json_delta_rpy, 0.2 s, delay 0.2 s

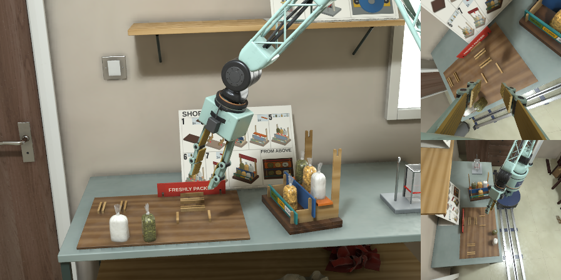R 464 -681 181, 19 -34 -92, -39 83 -38, 61. Base. Camera 1064 609 743, -41 -86 -31, -90 44 -3

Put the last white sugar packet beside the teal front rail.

{"arm": {"position": {"x": 47.2, "y": -7.4, "z": 2.4}, "rotation": {"roll": -0.6, "pitch": 3.6, "yaw": 5.6}, "grip": 0.38}}
